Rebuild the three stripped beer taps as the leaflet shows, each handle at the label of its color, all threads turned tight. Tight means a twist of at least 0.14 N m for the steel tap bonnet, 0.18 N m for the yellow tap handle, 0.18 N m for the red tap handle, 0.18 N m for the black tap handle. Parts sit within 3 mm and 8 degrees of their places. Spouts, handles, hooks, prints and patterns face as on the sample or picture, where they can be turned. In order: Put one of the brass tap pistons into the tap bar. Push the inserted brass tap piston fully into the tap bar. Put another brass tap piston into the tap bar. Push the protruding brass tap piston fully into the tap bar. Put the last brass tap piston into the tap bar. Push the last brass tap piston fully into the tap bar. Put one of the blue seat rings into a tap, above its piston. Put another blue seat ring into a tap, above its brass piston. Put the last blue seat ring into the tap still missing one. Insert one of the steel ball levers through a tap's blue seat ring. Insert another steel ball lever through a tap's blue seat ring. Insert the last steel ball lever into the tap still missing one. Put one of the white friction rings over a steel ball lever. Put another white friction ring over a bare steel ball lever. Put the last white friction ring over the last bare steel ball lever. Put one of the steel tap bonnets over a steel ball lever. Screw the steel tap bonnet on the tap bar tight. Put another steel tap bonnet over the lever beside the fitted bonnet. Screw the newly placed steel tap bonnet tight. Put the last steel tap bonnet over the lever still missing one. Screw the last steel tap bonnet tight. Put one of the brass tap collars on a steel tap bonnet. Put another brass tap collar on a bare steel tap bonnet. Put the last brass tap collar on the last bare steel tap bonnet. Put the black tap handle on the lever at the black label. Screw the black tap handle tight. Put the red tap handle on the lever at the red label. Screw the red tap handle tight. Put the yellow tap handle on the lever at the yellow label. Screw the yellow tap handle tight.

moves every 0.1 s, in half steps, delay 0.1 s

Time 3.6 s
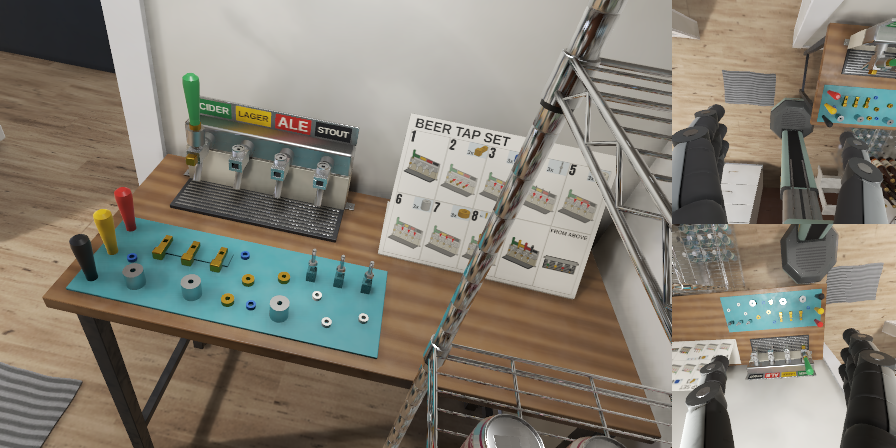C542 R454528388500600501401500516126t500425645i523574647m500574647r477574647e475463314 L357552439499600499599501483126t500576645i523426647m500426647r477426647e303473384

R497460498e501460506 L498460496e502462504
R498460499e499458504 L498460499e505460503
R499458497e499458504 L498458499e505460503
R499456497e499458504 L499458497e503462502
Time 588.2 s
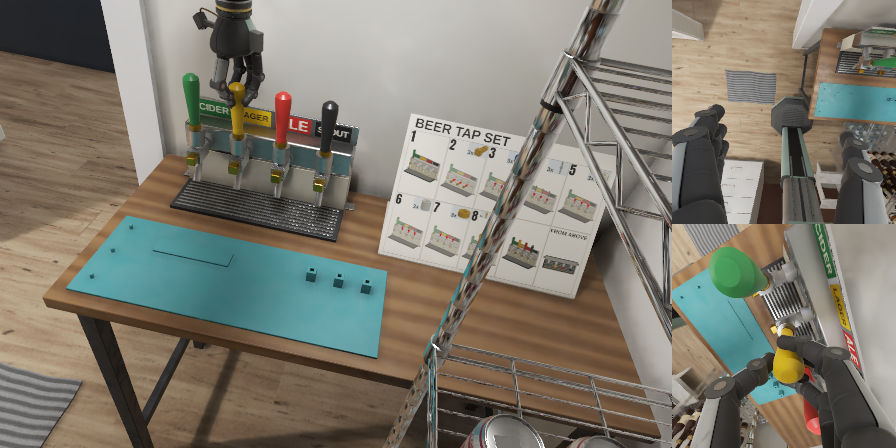C542 R464601448500600498551501586023t500484644i523502642m500524647r477499641e479509380 L357535439499600499599501483126t500576645i523426647m500426647r477426647e302454385

Rt500520491i500503501m500478493
Rt500507498i500501501m500492499
Rt500499500i500501500m500500501
Rm500501500
Rt500500499i500502500r500501500
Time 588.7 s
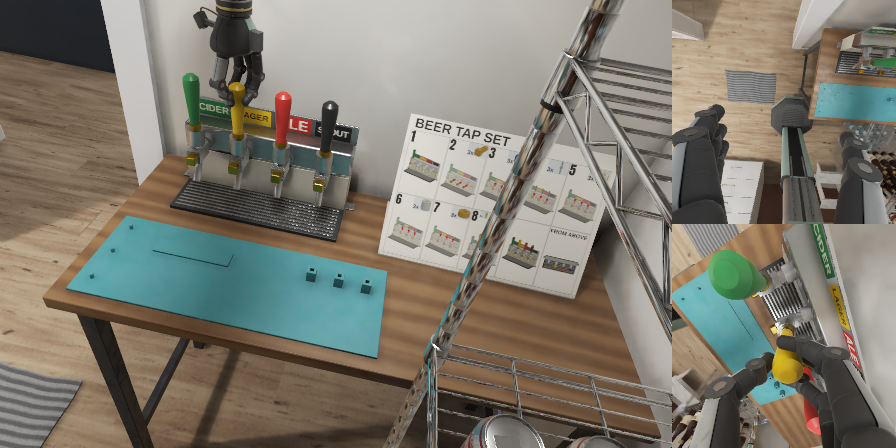C542 R464601448500600498552501585027t500481645i523502642m500525648r477499641e479509380 L356535439499600499599501483126t500576645i523426647m500426647r477426647e302454385

Rt500501499i500503500m500501499r500502500
Rt500500499i500505501m500503500r500504500
R498496499t500495499i500512502m500506499r500512502
Rt500492499i500517503r500519504
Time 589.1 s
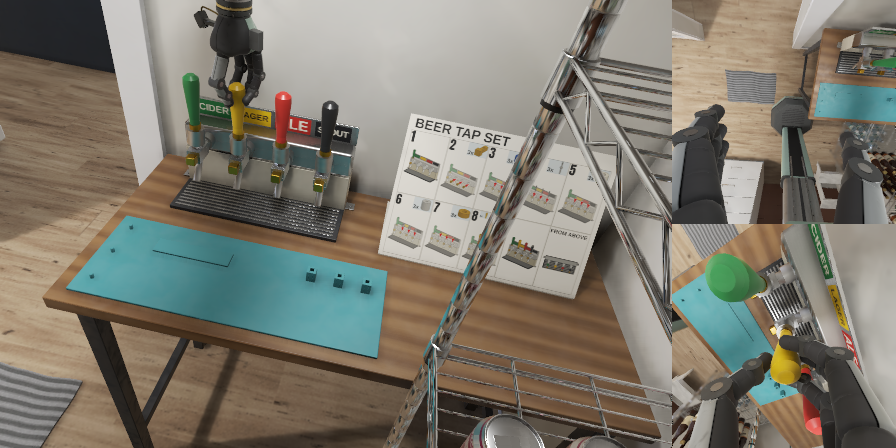C542 R464601449500600499553501585032t500478644i523507643m500528648r477504641e479509380 L357535439499600499599501483126t500576645i523426647m500426647r477426647e302454385

Rt500492500i500516503m500502499r500519504
Rt500496501i500511503m500499500r500514504
Rt500500501i500506502m500497500r500508502
Ri500503501m500497500
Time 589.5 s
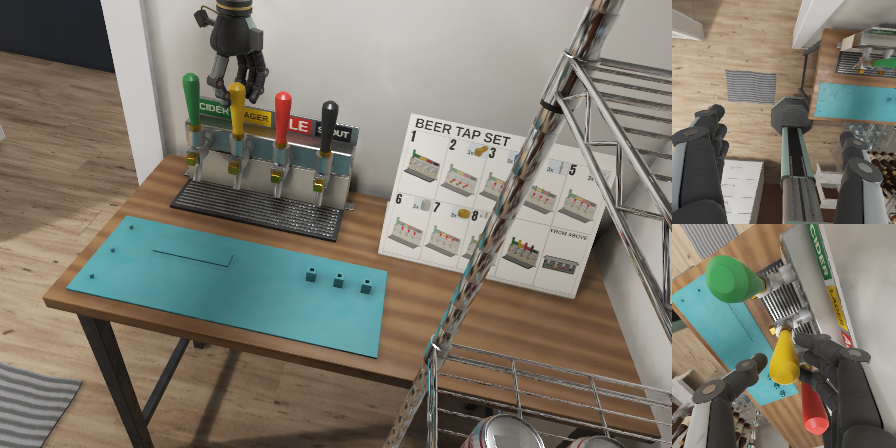C542 R464601449500600499552501585040t500472645i523523646m500529647r477523646e479509380 L356535439499600499599501483126t500576645i523426647m500426647r477426647e302454385

Ri500502500m500497499
Rm500497500r500501500
Ri500501500
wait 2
Rt500503500i500497500m500497500r500497500
Rt500507500i500494500m500493500r500494500
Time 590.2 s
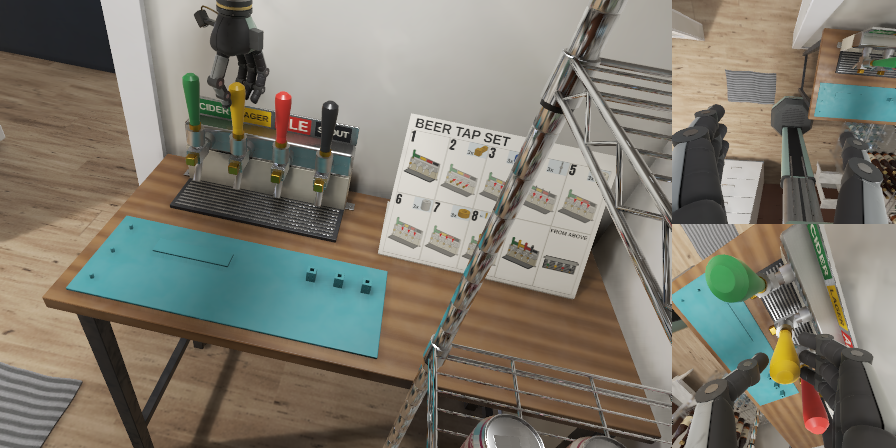C542 R464601449500600499552501585034t500473645i523524646m500525647r477524646e479509380 L356535439499600499599501483126t500576645i523426647m500426647r477426647e302454385

Rt500510500i500490500m500490500r500490500
Rt500511500i500490500m500499500r500490500
Rt500507497i500498499m500495498r500498499
Rt500519491i500495497m500487495r500495497
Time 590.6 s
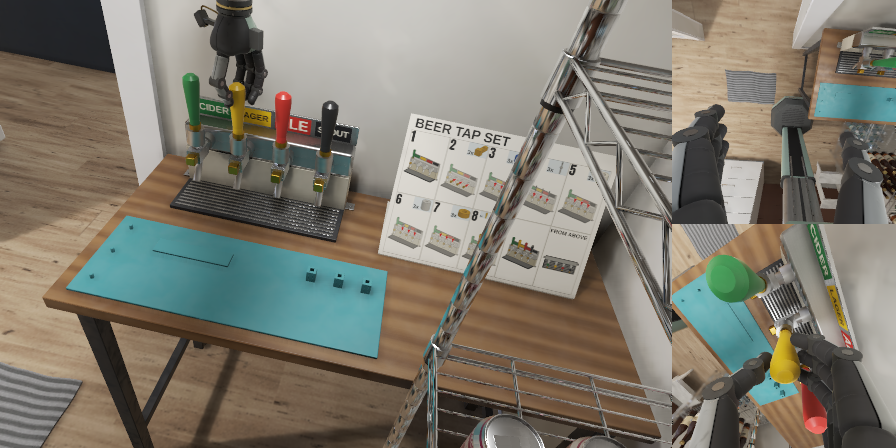C542 R464601449500600499552501585026t500479646i523515646m500523648r477515646e479509380 L356535439499600499599501483126t500576645i523426647m500426647r477426647e302454385

Rt500528483i500490494m500479492r500490494
Rt500528484m500479492
Rt500529484i500490496m500475491r500490496
R502496501t500527486i500494499m500473491r500494499
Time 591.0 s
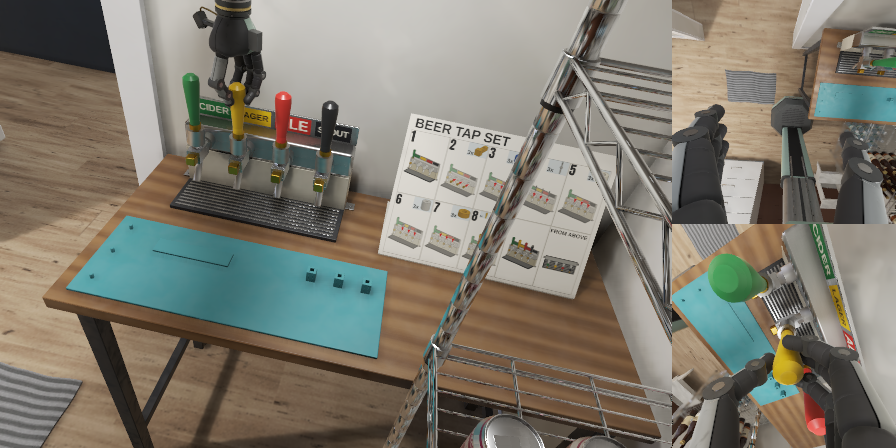C542 R464601448500600499552501585024t500483643i523506641m500524647r477506641e479509380 L356535439499600499599501483126t500576645i523426647m500426647r477426647e302454385

Rt500527486i500497500
Rm500472490r500499500
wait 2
R502496501500496500500
R502496501500488500500
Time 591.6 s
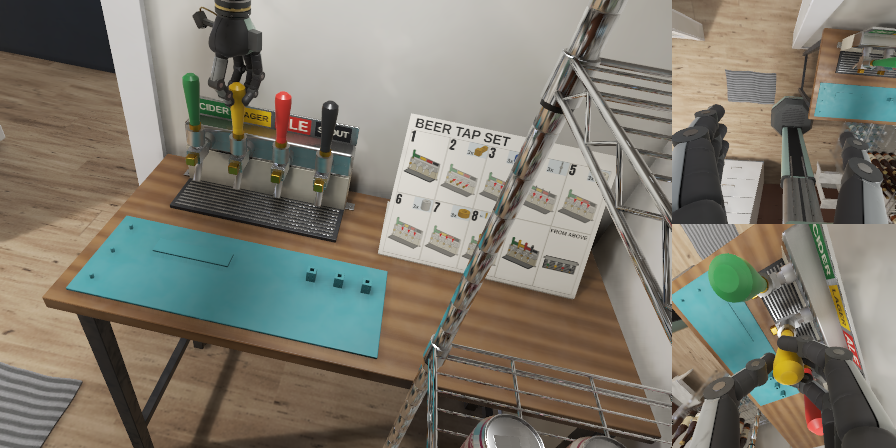C542 R464601448500600499552501586023t500483643i523502641m500524647r477503641e479509380 L356535439499600499599501483126t500576645i523426647m500426647r477426647e302454385

R503496502500484500500
R503496502500482500500
R503496502502480501500
R503496502502480501500
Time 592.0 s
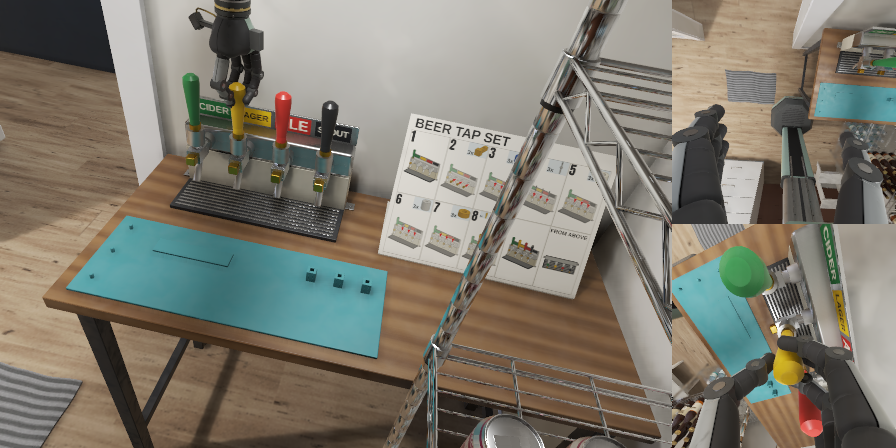C542 R464601448500600499540501591023t500483643i523502641m500524647r477502641e479509380 L356535439499600499599501483126t500576645i523426647m500426647r477426647e302454385

R503496502500484500500
hold
hold
Rt500521490m500478493
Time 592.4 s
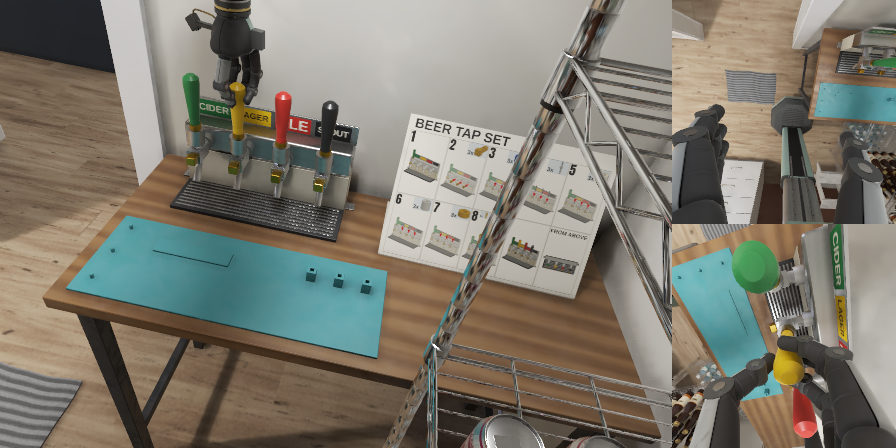C542 R464601448501600499534501594023t500483643i523502641m500524647r477502641e479508380 L356535439499600499599501483126t500576645i523426647m500426647r477426647e302454385

Rt500507497m500492498
Rt500499500m500500501
Ri500501500m500501500r500501500
Rt500501499i500502500r500502500
Rt500501499m500502499
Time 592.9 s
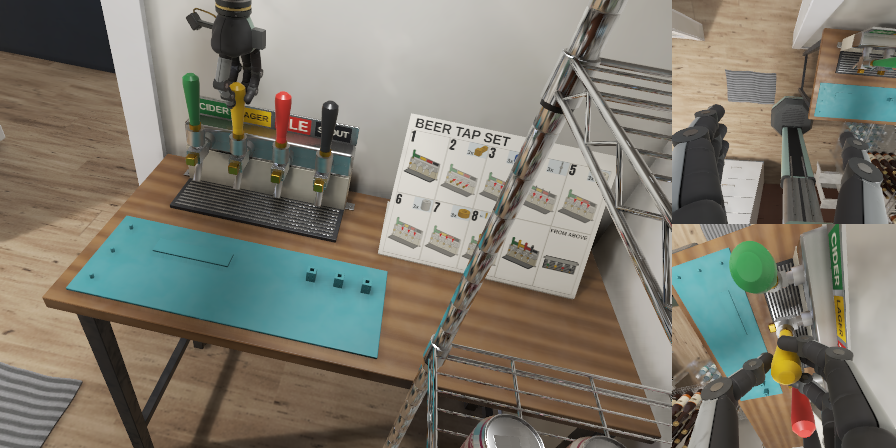C542 R464601449500600499534501594028t500479644i523503641m500525647r477503640e479508380 L356535439499600499599501483126t500576645i523426647m500426647r477426647e302454385

Rt500500499i500504501m500504500r500504501
Rt500495500i500512503m500506500r500512503
Rt500489501i500520505m500508500r500520505
Rt500484500i500523504m500510499r500523504
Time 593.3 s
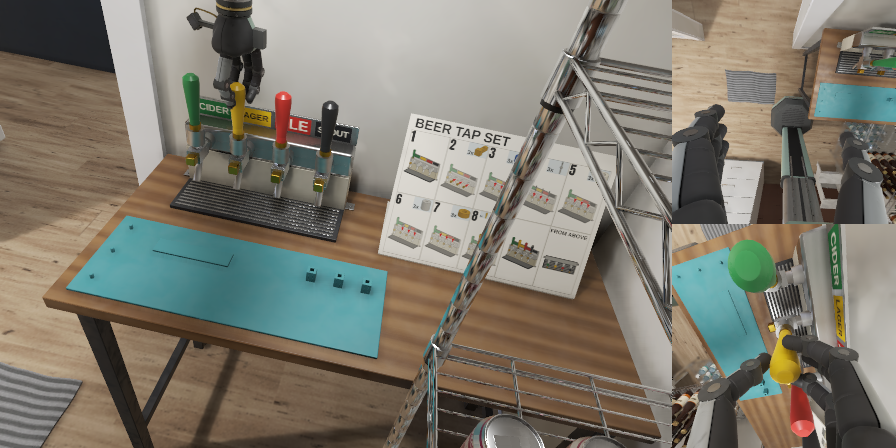C542 R465601449500600499534501594035t500476644i523510642m500529647r477510642e479508380 L356535439499600499599501483126t500576645i523426647m500426647r477426647e302454385

Rt500486501i500521503m500510500r500521503
Rt500492501m500506500r500514502
Rt500497500i500508501r500508501
Rm500499500
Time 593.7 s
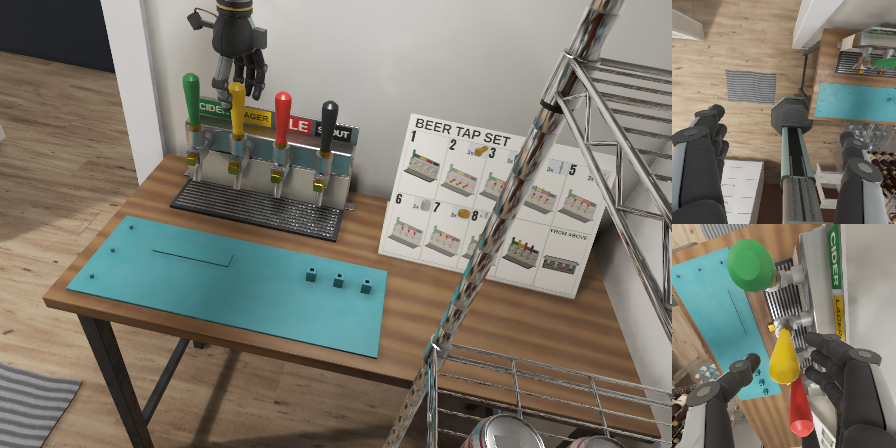C542 R465601449500600499534501594059t500463645i523533646m500539647r477533646e479508380 L357535439499600499599501483126t500576645i523426647m500426647r477426647e302454385

Ri500502500m500498500r500502500
Rm500497500
Ri500501500
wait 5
R498494496
R498480496500492500500e491482503
